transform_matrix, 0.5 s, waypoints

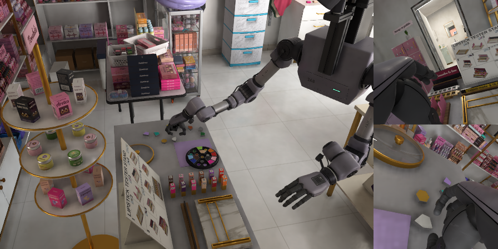R 477 -553 28, 0 1 -100, 60 -80 0, 18, tips 15 24 109, 23 69 110, 5 44 74, -11 40 66, -27 37 59. L 571 188 222, 43 -34 -84, -86 13 -49, 96, tips 15 12 123, 26 -105 124, 5 -106 125, -16 -106 122, -40 -102 103. Base. Camera 1370 534 1102, -54 -61 -58, -75 66 0
right matrix: 0.804 0.595 0.005 0.477 0.595 -0.804 0.006 -0.553 0.007 -0.002 -1.000 0.028; gripper: 0.018; thumb: 0.015 0.024 0.109; index: 0.023 0.069 0.110; middle: 0.005 0.044 0.074; ring: -0.011 0.040 0.066; little: -0.027 0.037 0.059
left matrix: -0.276 -0.859 0.431 0.571 -0.933 0.131 -0.336 0.188 0.232 -0.495 -0.837 0.222; gripper: 0.096; thumb: 0.015 0.012 0.123; index: 0.026 -0.105 0.124; middle: 0.005 -0.106 0.125; ring: -0.016 -0.106 0.122; little: -0.040 -0.102 0.103
base: 0.000 0.000 0.000

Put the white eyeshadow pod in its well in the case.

right matrix: 0.812 0.584 -0.001 0.476 0.584 -0.812 0.000 -0.556 -0.001 0.000 -1.000 0.024; gripper: 0.017; ring: -0.011 0.040 0.065
left matrix: -0.276 -0.859 0.431 0.570 -0.933 0.131 -0.336 0.188 0.232 -0.494 -0.838 0.222
